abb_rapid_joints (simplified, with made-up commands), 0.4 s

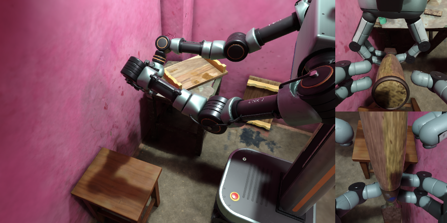R joints 48 -8 40 39 -79 -6, 663 9 681, 10 70 -71, 98 5 18, 15, tips 0 -18 128, 12 15 129, -12 13 130. L joints 41 -10 67 23 -94 10, 649 29 737, 17 -54 -83, -98 -4 -17, 48, tips 0 33 129, 12 -32 130, -12 -32 130. Torso joints 531. Camera 227 703 1421, 29 -62 -73, -91 -41 -2
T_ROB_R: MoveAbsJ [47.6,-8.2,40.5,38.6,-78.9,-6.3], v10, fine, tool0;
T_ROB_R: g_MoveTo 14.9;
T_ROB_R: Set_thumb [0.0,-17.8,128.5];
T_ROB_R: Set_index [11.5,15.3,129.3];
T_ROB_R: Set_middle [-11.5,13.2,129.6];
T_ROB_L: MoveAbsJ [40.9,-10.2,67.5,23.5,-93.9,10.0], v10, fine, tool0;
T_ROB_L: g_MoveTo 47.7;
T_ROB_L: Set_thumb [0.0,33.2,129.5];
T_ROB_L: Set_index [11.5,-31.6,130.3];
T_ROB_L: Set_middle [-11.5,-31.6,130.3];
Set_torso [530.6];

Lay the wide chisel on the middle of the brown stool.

T_ROB_R: MoveAbsJ [47.6,-8.2,40.6,38.6,-79.0,-6.2], v10, fine, tool0;
T_ROB_R: g_MoveTo 0.3;
T_ROB_R: Set_thumb [0.0,-0.9,118.1];
T_ROB_R: Set_index [11.5,1.0,122.1];
T_ROB_R: Set_middle [-11.5,-0.4,122.2];
T_ROB_L: MoveAbsJ [40.8,-10.7,66.0,23.0,-92.2,9.5], v30, fine, tool0;
T_ROB_L: Set_thumb [0.0,33.2,129.7];
T_ROB_L: Set_index [11.5,-32.2,130.6];
T_ROB_L: Set_middle [-11.5,-32.2,130.6];
